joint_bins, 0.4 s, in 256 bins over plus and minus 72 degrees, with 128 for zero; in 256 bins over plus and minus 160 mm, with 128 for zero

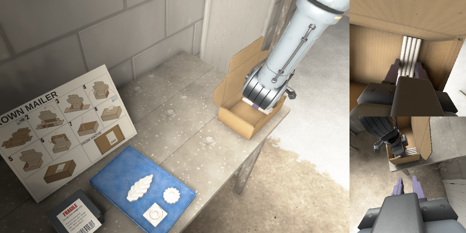R joints 42 77 -101 125 -24 -9 26, 210 -214 988, 1 55 -83, 100 -3 0, 26. L joints 10 13 -85 81 4 -68 82, 207 -31 798, 21 0 -98, 0 -100 0, 43. Torso joints 646. Base. Camera -89 857 1630, 45 -50 -74, -72 -69 3

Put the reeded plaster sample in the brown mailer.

128 128 128 128 128 128 128 70 128 128 128 128 128 128 128 159 128 128 128 128
